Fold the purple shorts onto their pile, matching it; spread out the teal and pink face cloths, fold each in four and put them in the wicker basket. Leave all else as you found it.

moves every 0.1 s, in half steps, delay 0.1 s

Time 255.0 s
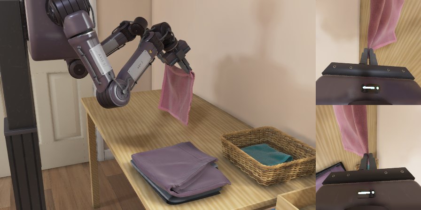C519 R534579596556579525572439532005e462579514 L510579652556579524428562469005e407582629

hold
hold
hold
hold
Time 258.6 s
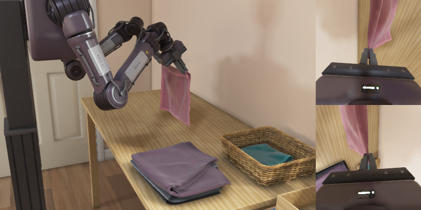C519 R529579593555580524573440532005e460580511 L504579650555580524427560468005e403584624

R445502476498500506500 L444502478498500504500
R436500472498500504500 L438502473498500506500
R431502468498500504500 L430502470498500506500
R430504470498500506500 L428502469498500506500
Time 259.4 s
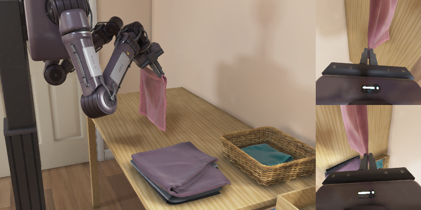C519 R503581581550584522577446534005e454580494 L478581638550584522423554466005e384585605

R463508486498500506500e496496483 L463508484498500506500
R478510490498500506500e497498492 L476510490498500506500
R494518498498500506500e490504502 L494518498499500506500
R507524505498500506500e487506510 L509524504498500506500
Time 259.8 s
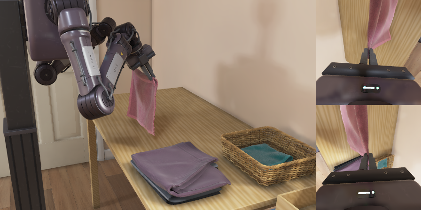C519 R495583578546586520579450535005e452579490 L470583635546586520421551465004e377584601

R518532510e485508513 L518532510498500504500
R525536513498500504500e486510518 L523536512498500504500
R530532515498500506500e485514535 L533532514498502506500
R539526517497500507500e486516548 L539528517497500507500
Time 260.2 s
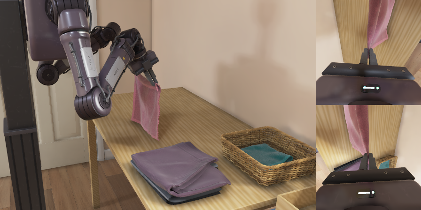C519 R499590580543588519581453536005e449581492 L474590636543588519419547465004e379585606

R544526519497500507500 L544526519496500509500
R546526520497502507500 L545526522496500509500
R542530518497500507500 L542530518498500506500
R537532516498500506500 L537532516498500504500
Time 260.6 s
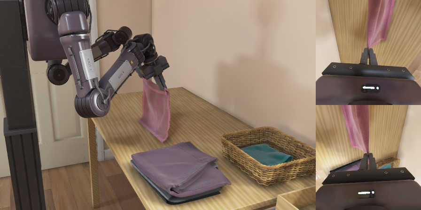C519 R508596584538591516584459536005e447584503 L484596641537591516416541463004e390586609

R533534514498500504500 L532534516498500504500
R533534514498500504500 L533534514498500506500
R533536514498500504500 L533538514498500506500
R533540514498500504500 L533540514498500504500
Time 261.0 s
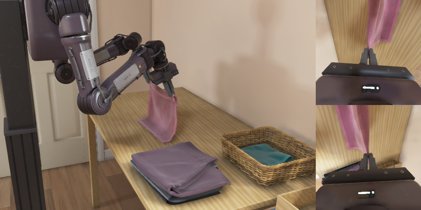C519 R517604588534593515585463537005e447584512 L492604644534593515415537463004e396586617

R531540514498500506500 L529540513498500504500
R529540513498500506500 L529540513498500506500
R529540513498500504500 L531540514498500506500
R531540514498500504500 L531540514498500504500
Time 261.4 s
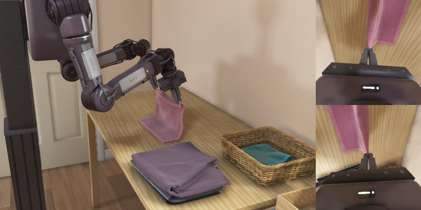C519 R524614591530595513587467538005e449584519 L500614648530594514413533462004e401584625

R531542514498500504500 L529540513498500504500
R531542514498500504500 L529542513498500504500
R532540512498502504500 L531542514498500504500
R532542512498500504500 L531542514498500504500
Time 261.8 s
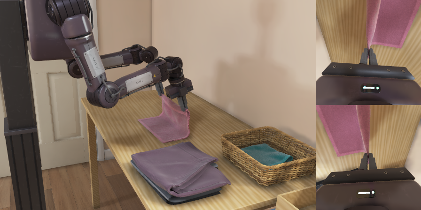C519 R532624595527596512587471539005e453582525 L507624651527596512412529462004e406582632

R529542513498500504500 L530542511497500503500
R529542513498500504500 L529542513498500504500
R529544513498500504500 L529542513498500504500
R530544511498500504500 L529544513498500504500
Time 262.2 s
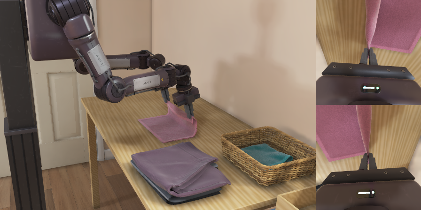C519 R539634598524597510588474539005e458579531 L515634654524597511412526461004e414578638

R530544511498500504500 L530544511498500504500
R531544514498500504500 L530544511498500504500
R532546512498500504500 L530544511498500504500
R526542511500500504500 L526542511498502504500
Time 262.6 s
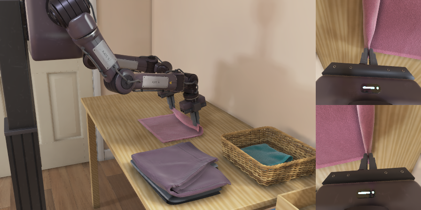C519 R547644601521597509589478539005e466573539 L522644657521597509411523461004e424572640

R513524506 L515524506
hold
hold
L493496497
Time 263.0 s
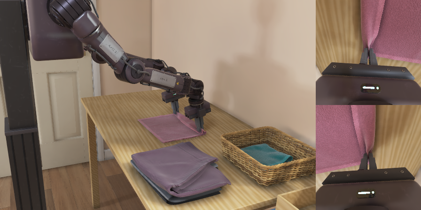C519 R551651603519598509590479539005e473566545 L526651659519598508410521461004e432566640

hold
hold
R499498497
hold
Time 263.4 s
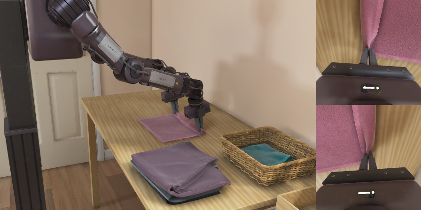C519 R551650603519598509590479539005e473566545 L526650659519598509410521461004e432566640

hold
R493496495 L493496497
R492498494 L492496494 B502500500
R489498491 L488498493 B505501500
